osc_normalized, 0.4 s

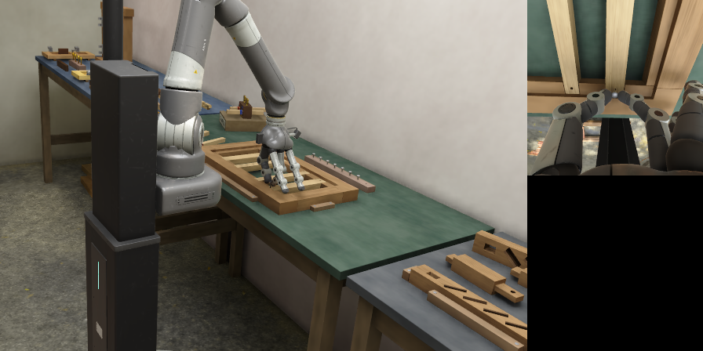R 413 32 966, 0 -4 -100, -2 -100 4, 8, tips 0 -17 176, 30 117 164, 0 14 178, -30 117 164. Base. Camera -623 -1294 1584, 57 75 -34, 81 -58 9

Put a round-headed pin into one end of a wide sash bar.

[0.002, -0.002, -0.053, 0.000, 0.000, 0.000, 1.00, 0.000, 0.066, -0.025, 0.000, -0.067, 0.045, 0.000, -0.090, -0.048, 0.000, -0.057, 0.043, 0.000, 0.000, 0.000]
